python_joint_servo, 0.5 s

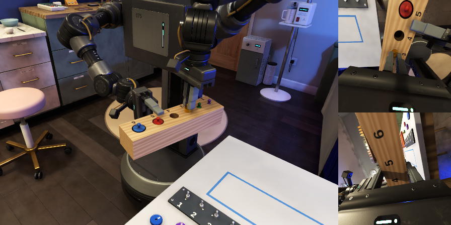R joints 91 -21 -130 81 34 -29 -167, 454 360 111, 26 96 -4, -7 -3 -100, 61. L joints -20 128 25 126 -63 30 136, 388 410 165, -1 -6 -100, -23 -97 6, 9. Torso joints 554. Camera 876 751 482, -66 -56 -51, -66 75 3
right.servo_j([1.585, -0.372, -2.273, 1.411, 0.586, -0.505, -2.923])
right.gripper.move(0.061)
left.servo_j([-0.358, 2.241, 0.434, 2.205, -1.106, 0.519, 2.370])
left.gripper.move(0.009)
torso.move(0.554)

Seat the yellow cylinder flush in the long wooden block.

right.servo_j([1.579, -0.370, -2.274, 1.410, 0.604, -0.506, -2.929])
right.gripper.move(0.050)
left.servo_j([-0.376, 2.233, 0.430, 2.221, -1.093, 0.489, 2.382])
left.gripper.move(0.008)
